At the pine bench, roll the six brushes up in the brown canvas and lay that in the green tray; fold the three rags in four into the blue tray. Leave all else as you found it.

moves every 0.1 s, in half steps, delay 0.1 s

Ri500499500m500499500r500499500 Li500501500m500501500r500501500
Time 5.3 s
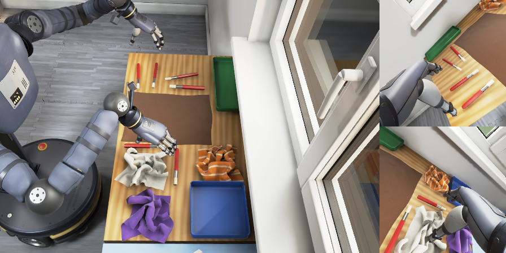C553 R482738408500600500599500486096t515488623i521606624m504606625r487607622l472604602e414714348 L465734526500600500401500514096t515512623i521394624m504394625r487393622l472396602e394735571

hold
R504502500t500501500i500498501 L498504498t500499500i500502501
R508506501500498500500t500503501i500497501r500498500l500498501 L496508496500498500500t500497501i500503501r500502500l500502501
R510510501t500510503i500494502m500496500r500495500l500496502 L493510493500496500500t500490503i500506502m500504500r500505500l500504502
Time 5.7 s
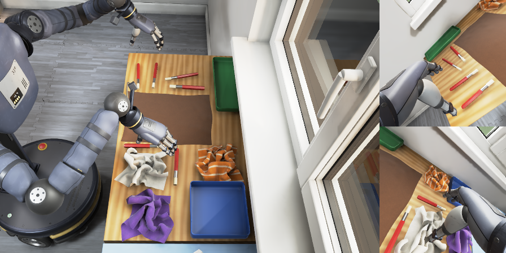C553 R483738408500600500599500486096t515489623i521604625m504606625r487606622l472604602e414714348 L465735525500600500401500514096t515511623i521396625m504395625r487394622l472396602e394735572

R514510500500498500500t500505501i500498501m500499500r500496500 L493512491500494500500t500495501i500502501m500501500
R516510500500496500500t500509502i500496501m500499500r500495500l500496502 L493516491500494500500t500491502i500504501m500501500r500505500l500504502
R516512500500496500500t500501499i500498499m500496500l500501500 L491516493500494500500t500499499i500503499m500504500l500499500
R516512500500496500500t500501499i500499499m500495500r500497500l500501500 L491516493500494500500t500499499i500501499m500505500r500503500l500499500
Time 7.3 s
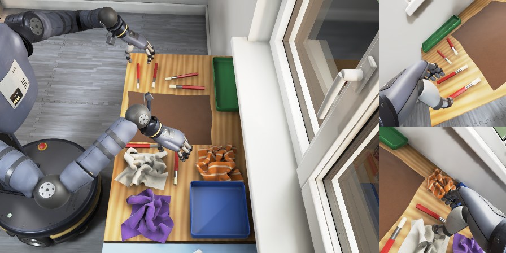C553 R497748409500600500600500497063t515510624i521589626m504586625r488585622l473584611e417717353 L458749518500600500400500497060t515490624i521416625m504414625r488415622l472413610e389742570

R514512500t500504500i500491500m500495500r500495500l499503498 L493516493500494500500t500496500i500505500m500505500r500505500l500504500
R512514501500498498500t500504500i500495500m500495500r500496500l499503498 L493518493500496500500t500499500i500501500m500502500r500504500l500504500
R508516501t500504500i500495500m500495500r500495500l499497498 L495518494t500489499i500506500m500503500r500505500l500504500
R504518500t500504500i500495500m500495500r500496500l499500499 L498518496500498500500t500497500i500504500m500504500
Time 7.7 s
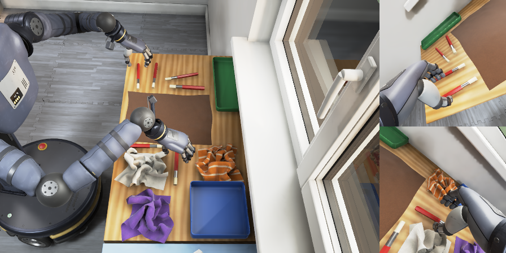C553 R500751409500600500600500499051t515514624i521580625m504580625r488580622l473582611e417719355 L457752516500600500400500493053t515487624i521420625m504419625r488421622l472419609e388744569

R502522500t500504500m500495500r500495500l499508498 L498520498t500496500i500505500m500505500r500504500l500504500
R500524500t500504500i500495500m500495500r500496500 L498520500t500498500i500504500m500505500r500504500l500504500
R500522500t500504500i500495500m500495500r500496500 L500518502t500497500i500505500m500505500r500505500l500504500
R500520500t500504500i500495500m500496500r500496500 L500516500t500496500i500504500m500505500l500504500
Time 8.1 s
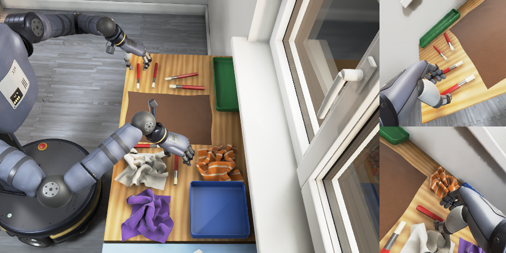C553 R500756409500600500600500499040t515519624i521574625m504573625r488574622l472590609e417721356 L456757516500600500400500492041t515481624i521426625m504424625r488426622l472424609e385746569

R500516500t500502500i500499500m500499500 L500514500t500497500m500504500
R500512500t500509498i500495499m500497499 L500510500t500492499i500505499m500502499
R500506500t500502500i501499500m500499500l501497500 L500506500t500499500i500501500m500501500
Rt500506499i500496499m500498499l501488500 Lt500494499i500504499m500502500
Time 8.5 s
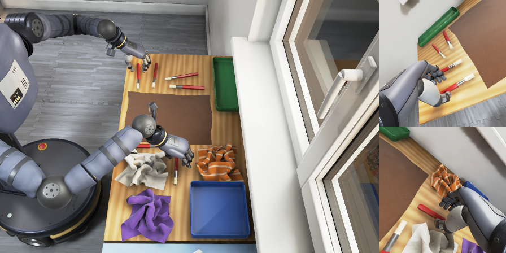C553 R500759409500600500600500499030t515525624i521569625m504570625r488571622l472590609e416723356 L456759516500600500400500492030t515475624i521431625m504429625r488429622l472427609e384746569

Rt500496501i500501501m500501501l500497500 Lt500502501i500498501m500501501
Rt500498500l499490500 Li500498500
Rt500497501l499493500
R500502500i500501500l500493500 L500502500
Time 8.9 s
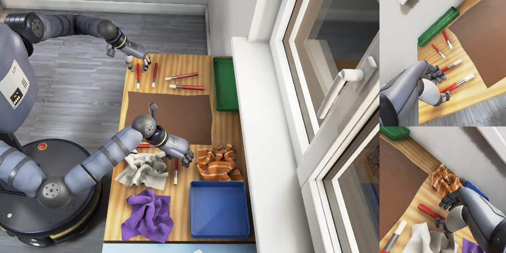C553 R500760409500600500600500499032t515524624i521570626m504570626r488571622l472579610e416723356 L456760516500600500400500492031t515476625i521430625m504430626r488429622l472427609e384747569

R500508500l501496500 L500506500
R500512500502498502500 L500510500500500502500
R500510500e500498498 L500512500
R500510498500500500500 L500512498
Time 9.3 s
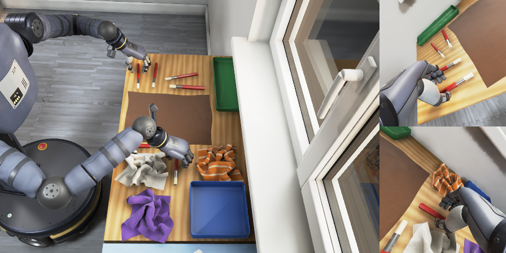C553 R501761409500600501600500499033t515523625i521570626m504571626r488571622l473573610e416724356 L456761516500600500400500492032t515476625i521430625m504430626r488429622l472427609e383747569

R500510500 L500510498
R498512500 L500510500
R500512500 L500512500
R500512500 L498512500
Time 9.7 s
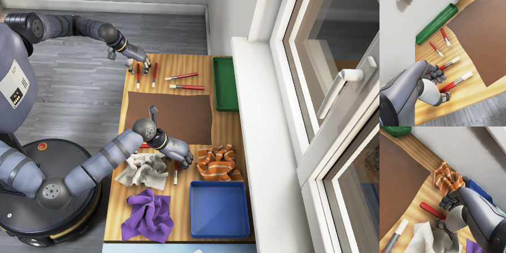C553 R500764409500600500600500499033t515523625i521570626m504571626r488571622l473573610e416724355 L456764516500600500400500492032t515476625i521430625m504430626r488429622l472427609e382748569

R498510500 L498510500
R498508500 L500506500
R500504500 L500504500
R502504500 L500504500
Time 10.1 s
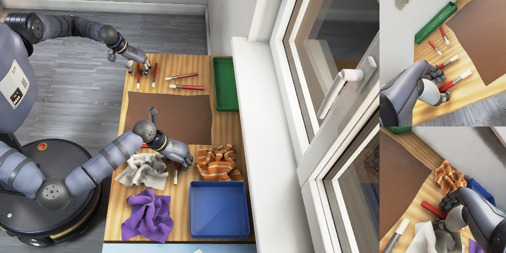C553 R500766409500600500600500499033t515523625i521570626m504571626r488571622l473573610e415725356 L456766516500600500400500492032t515476625i521430625m504430626r488429622l472427609e381748569

hold
R500502500 L500502500
R500502500 L500504500
R500504500 L500504500
